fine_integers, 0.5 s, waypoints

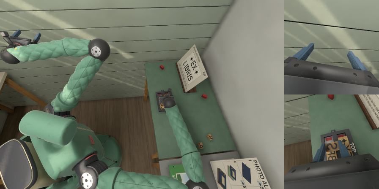R 795 -108 956, 44 52 -73, 81 -59 7, 41. L 241 670 1345, 67 74 -7, 73 -67 -10, 110. Base. Camera 298 -349 1947, 32 33 -89, 76 -65 4
79506,-10758,95587,-23842,-12547,-9876,4072,24056,66974,134540,-18070,-6892,-16076,11000,0,0,0

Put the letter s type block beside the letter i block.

80613,-6977,92587,-23545,-13031,-9928,3097,24021,66962,134521,-18081,-6896,-16075,11000,-5,-1,1
